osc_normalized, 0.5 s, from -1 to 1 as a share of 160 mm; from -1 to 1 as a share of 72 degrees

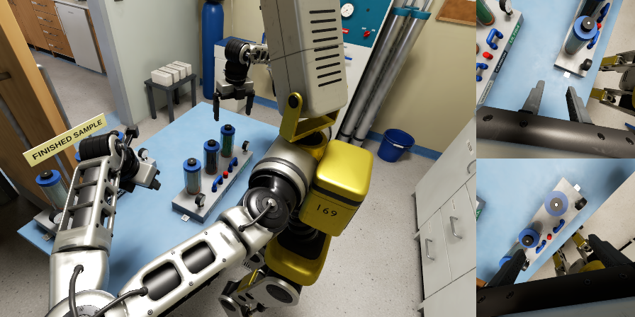R 316 -158 277, 1 0 -100, -59 -81 0, 110. L 368 202 224, 9 -46 -88, -98 -19 0, 39. Base. Camera -17 498 717, 31 -69 -66, -88 -47 8

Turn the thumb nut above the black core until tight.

done
